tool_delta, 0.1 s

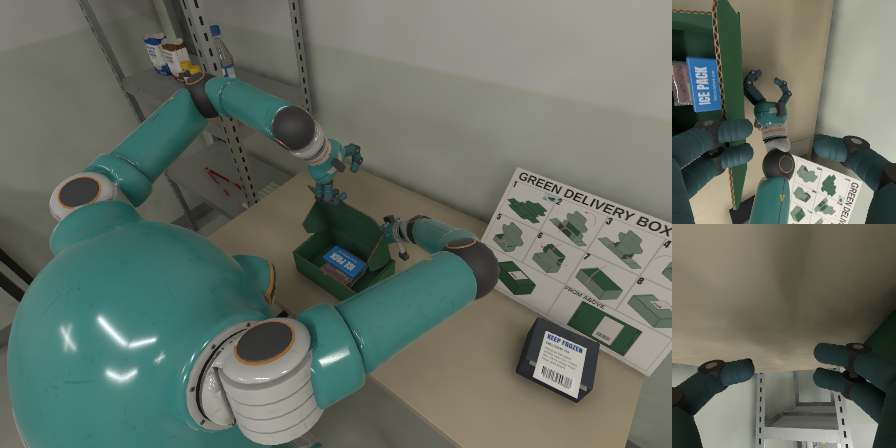R 56 761 739, -44 64 63, -82 0 -57, 46, tips 0 -32 129, 12 31 130, -12 31 131. L -8 490 636, 36 84 41, 55 -55 63, 48, tips 0 32 130, 12 -32 131, -12 -32 131. Base. Camera 1573, -5 70 72, 100 7 0

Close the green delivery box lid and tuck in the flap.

R500499501500500500501t500500500i500500500m500500500 L500481506489500500502t500500499i500497501m500497501 B500500500
